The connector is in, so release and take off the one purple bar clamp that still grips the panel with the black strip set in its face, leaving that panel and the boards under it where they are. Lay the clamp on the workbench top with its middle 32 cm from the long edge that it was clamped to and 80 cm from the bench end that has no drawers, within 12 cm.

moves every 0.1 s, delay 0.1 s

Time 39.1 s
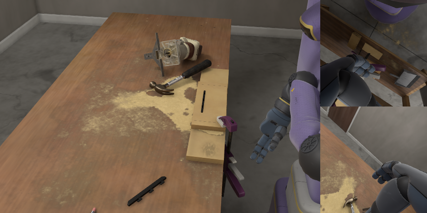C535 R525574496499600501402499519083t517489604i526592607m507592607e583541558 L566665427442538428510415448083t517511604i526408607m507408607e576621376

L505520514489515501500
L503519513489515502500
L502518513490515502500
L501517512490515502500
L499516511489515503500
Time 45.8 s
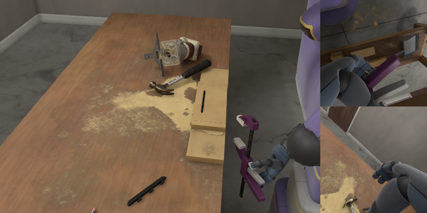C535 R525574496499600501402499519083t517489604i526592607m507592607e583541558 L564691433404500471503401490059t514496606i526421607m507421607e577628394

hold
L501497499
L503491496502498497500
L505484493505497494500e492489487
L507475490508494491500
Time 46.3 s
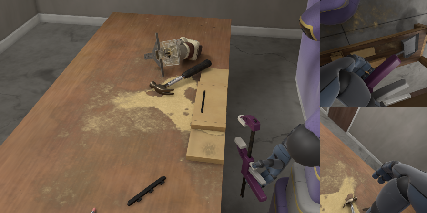C535 R525574496499600501402499519083t517489604i526592607m507592607e583541558 L565690433405502469502401489059t515496606i526421607m507421607e577627393

L508469488509492489500
L507465489510490488500t507477498m499509499
L504464490510489489500
L501463492510488490500
L500464495510488491500
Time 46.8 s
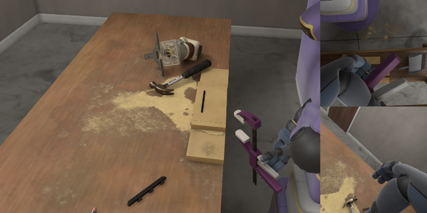C535 R525574496499600501402499519083t517489604i526592607m507592607e583541558 L568675427413527457485405472060t517496606i526421607m507421607e573619379

L498464497510487492500e494483484
L496463498509486492500
L494462499509486492500
L492462501509485493500
L490462503508485494500e490482496
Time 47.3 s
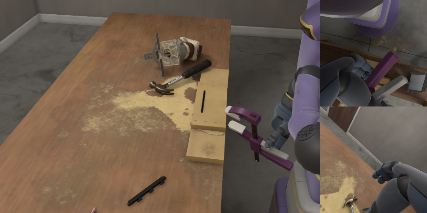C535 R525574496499600501402499519083t517489604i526592607m507592607e583541558 L566657425432549445479416450060t519496606i526421607m507421607e570610370

L488461505508485495500t502477498m500508500e484473499
L484460507508484496500e480466501
L481460509508484496500e480462502
L477460512508484497500e481457504
L473461515508483498500e484460507
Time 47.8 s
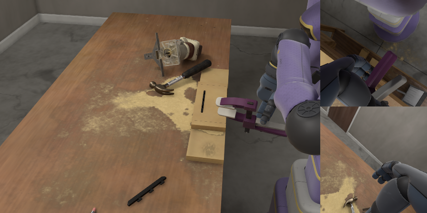C535 R525574495499600501402499519083t517489604i526592607m507592607e583541558 L559637428456565438488427432060t518496606i526421607m507421607e562595369

L468463519508483500500e487472511
L464466522508484502500
L460472524508484503500
L456479525508485504500
L454488526508485506500
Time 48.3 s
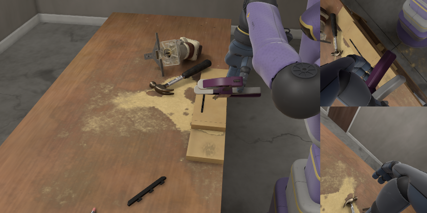C535 R525574495499600501402499519083t517489604i526592607m507592607e583541558 L541619438476575439511439421060t518496606i526421607m507421607e555581375

L453495526508485507500t501477498
L453503524509486507500
L454509522509486507500
L456515519510485507500
L458518517510485507500e498509518
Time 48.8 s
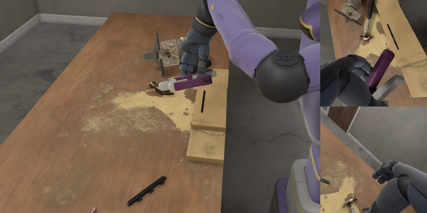C535 R525574496499600501402499519083t517489604i526592607m507592607e583541558 L515619451484583446539455420060t518496606i526421607m507421607e552582387

L461521514510486506500e499510517
L464522513511486505500e500512517
L466525511512486505500
L468527510512486504500
L469529508512486504500
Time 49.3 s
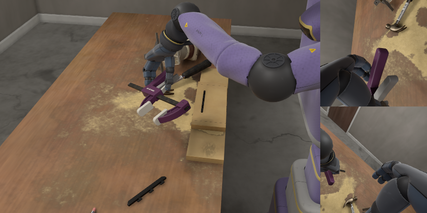C535 R525574496499600501402499519083t517489604i526592607m507592607e583541558 L496629458489590459562474426059t518496606i526421607m507421607e551588396

L471530507512486504500
L474533506511487503500
L477534505511488503500t500477498
L481535503510490502500
L486534502508492502500
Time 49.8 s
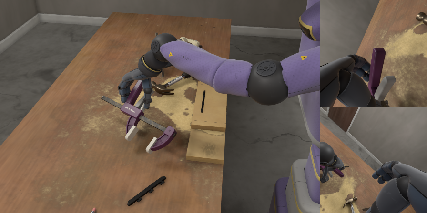C535 R525574496499600501402499519083t517489604i526592607m507592607e583541558 L478648463492598480581494442059t518496606i526421607m507421607e554597406

L493527501504495501500
L498519501502498501500
L501509500
L502502499
Lt499477498m501508500
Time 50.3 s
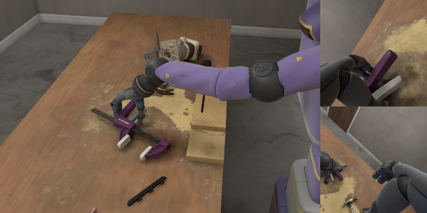C535 R525574496499600501402499519083t517489604i526592607m507592607e583541558 L474661463492599487586500449059t518496606i526421607m507421607e556601415

hold
hold
hold
L503498499
L503498498
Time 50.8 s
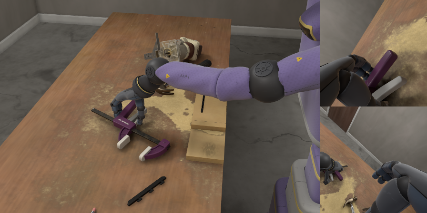C535 R525574496499600501402499519083t517489604i526592607m507592607e583541558 L474661463492599486586500449059t518496606i526421607m507421607e556601415

hold
hold
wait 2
L502500499
L502503499
L502504500
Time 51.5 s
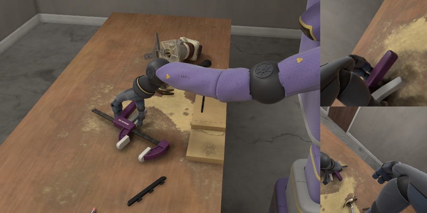C535 R525574496499600501402499519083t517489604i526592607m507592607e583541558 L474662463492599486586500449059t517496606i526421607m507421607e556601414

L502504500
L502504500
L502504500
L502503500
L502503500
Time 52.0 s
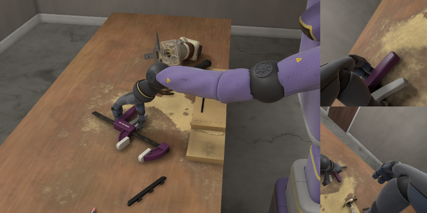C535 R525574496499600501402499519083t517489604i526592607m507592607e583541558 L474665463492599486586500449059t517496606i526421607m507421607e557602416

L502505499
L502498499
hold
L502498499
hold
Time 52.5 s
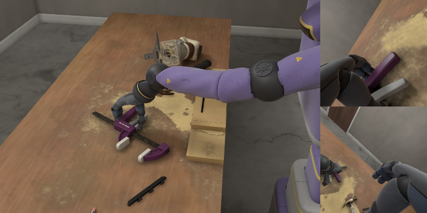C535 R525574496499600501402499519083t517489604i526592607m507592607e583541558 L474665463492599486586500449059t517497606i526422607m507422607e557602417

hold
hold
Lt500486500i500510499m500504500
Lt500498500i500502500m500501500
Lt500502500i500498500m500498500
Lt500503500i500496500m500496500
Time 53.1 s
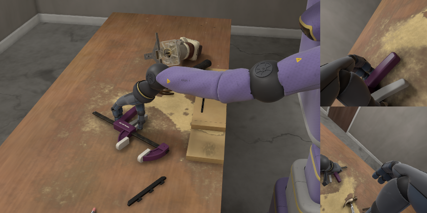C535 R525574496499600501402499519083t517489604i526592607m507592607e583541558 L474665463492599487586500449061t516498606i526421607m507421607e557602416

Lt501504501i500493500m500493500
Lt502504500i500492500m500493500
Lt502504500m500495500
Lt502504499i500497500
L503495499t500501500
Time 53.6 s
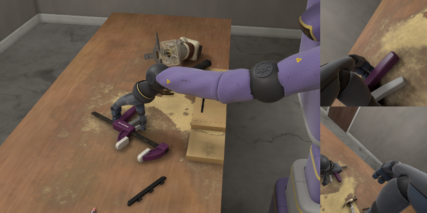C535 R525574496499600501402499519083t517489604i526592607m507592607e583541558 L474665463492599487586500449080t517507605i526411607m507411607e557602416

L503487499
L504477498
L508468497
L514464494
L521463492
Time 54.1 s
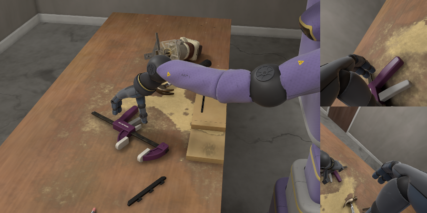C535 R525574496499600501402499519083t517489604i526592607m507592607e583541558 L475657463492599487586500449082t517509605i526411607m507411607e556601409

L526463491
L530463490
L529466490e501491472
L524473491
L517482494499500500500
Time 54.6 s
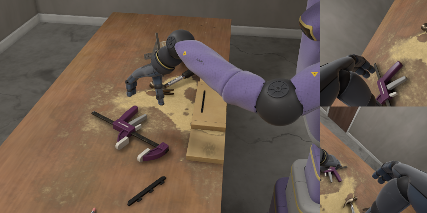C535 R525574496499600501402499519083t517489604i526592607m507592607e583541558 L488638458492599487586501449082t517508605i526411607m507411607e556599391

L509492498
hold
hold
L501498500
hold
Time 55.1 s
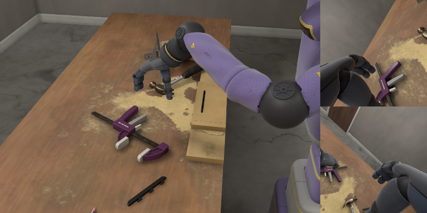C535 R525574496499600501402499519083t517489604i526592607m507592607e583541558 L492634457492599486586500449082t517508605i526411607m507411607e556597387

L501498501
hold
hold
hold
hold
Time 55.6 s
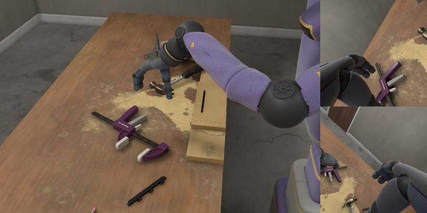C535 R525574496499600501402499519083t517489604i526592607m507592607e583541558 L492634457492599486586500449082t517508605i526411607m507411607e556597388

hold
hold
hold
hold
hold
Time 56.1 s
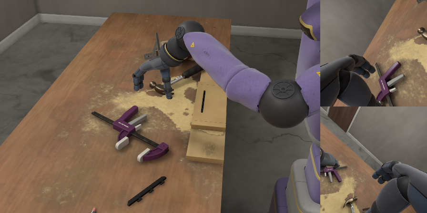C535 R525574496499600501402499519083t517489604i526592607m507592607e583541558 L492634457492599486586500449082t517508605i526411607m507411607e556597388

done
